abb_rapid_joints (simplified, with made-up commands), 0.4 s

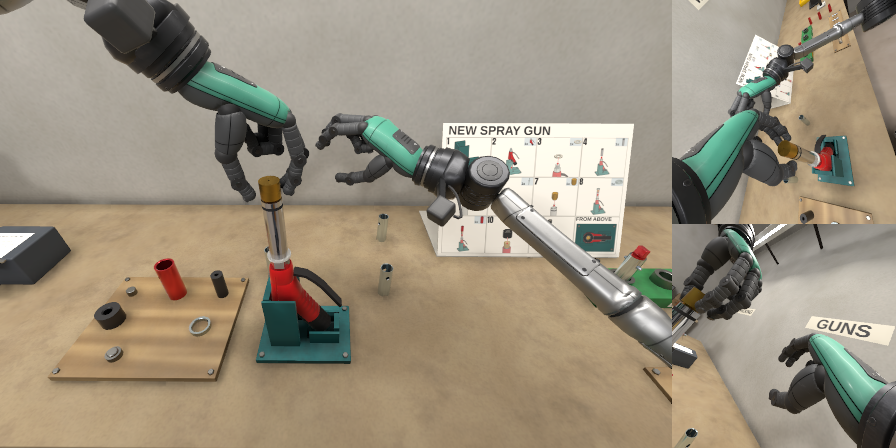R joints 66 35 -44 91 123 -26 -59, 647 3 1011, 41 76 -49, 25 43 87, 45, tips 15 17 124, 23 77 125, 6 77 125, -10 40 66, -22 39 59. L joints 133 50 -97 103 117 -64 -8, 511 82 1038, 1 1 -100, -47 88 1, 31, tips 15 -24 124, 24 -70 125, 6 -70 125, -10 -40 66, -22 -39 59. Torso joints 155. Base. Head 0 22. Camera 201 1 1209, 81 0 -59, 0 -100 0
T_ROB_R: MoveAbsJ [65.5,34.6,-43.5,91.0,122.7,-25.6,-59.0], v10, fine, tool0;
T_ROB_R: g_MoveTo 45.2;
T_ROB_R: Set_thumb [15.2,16.8,123.9];
T_ROB_R: Set_index [23.4,77.1,125.1];
T_ROB_R: Set_middle [6.0,76.9,125.0];
T_ROB_R: Set_ring [-10.2,40.0,65.7];
T_ROB_R: Set_little [-21.7,39.3,59.4];
T_ROB_L: MoveAbsJ [133.5,49.5,-97.2,103.2,116.5,-64.1,-8.2], v10, fine, tool0;
T_ROB_L: g_MoveTo 30.6;
T_ROB_L: Set_thumb [15.2,-24.1,124.1];
T_ROB_L: Set_index [23.8,-69.6,125.3];
T_ROB_L: Set_middle [5.8,-69.8,125.1];
T_ROB_L: Set_ring [-9.8,-40.4,65.7];
T_ROB_L: Set_little [-21.5,-39.4,59.1];
Set_torso [155.2];
Set_base [0.0,0.0,0.0];
Set_head [0.0,22.3];

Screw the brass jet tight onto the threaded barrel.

T_ROB_R: MoveAbsJ [65.4,34.5,-43.4,90.9,122.8,-25.6,-59.1], v10, fine, tool0;
T_ROB_R: g_MoveTo 45.6;
T_ROB_R: Set_thumb [15.3,16.5,124.0];
T_ROB_R: Set_index [23.8,77.0,125.2];
T_ROB_R: Set_middle [6.0,77.3,125.1];
T_ROB_R: Set_ring [-10.3,40.0,66.3];
T_ROB_R: Set_little [-20.7,38.8,59.6];
T_ROB_L: MoveAbsJ [148.6,44.2,-108.8,114.0,93.5,-68.5,56.5], v200, fine, tool0;
T_ROB_L: g_MoveTo 30.8;
T_ROB_L: Set_thumb [15.0,-24.0,124.1];
T_ROB_L: Set_index [23.8,-69.5,125.3];
T_ROB_L: Set_ring [-9.9,-39.9,66.2];
T_ROB_L: Set_little [-21.3,-39.4,59.3];
Set_base [0.1,0.1,0.0];
